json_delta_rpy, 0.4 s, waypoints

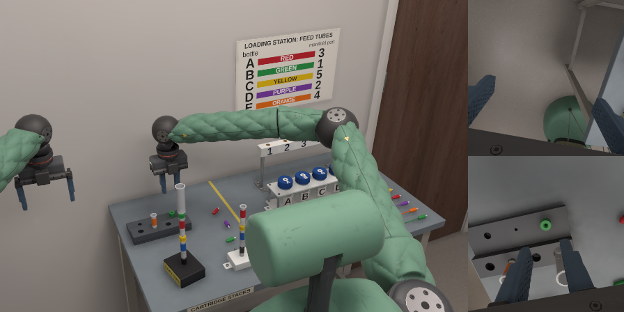R 856 65 128, 0 0 -100, 7 -100 0, 32. L 751 423 237, 0 0 -100, 0 -100 0, 110. Camera -425 349 1008, 80 -32 -50, -36 -93 1

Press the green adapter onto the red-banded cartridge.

{"right": {"position": {"x": -0.4, "y": -0.2, "z": -96.2}, "rotation": {"roll": 0.0, "pitch": -0.1, "yaw": 0.0}}, "left": {"position": {"x": 0.3, "y": 0.0, "z": -0.3}, "rotation": {"roll": 0.0, "pitch": 0.1, "yaw": 0.0}}}
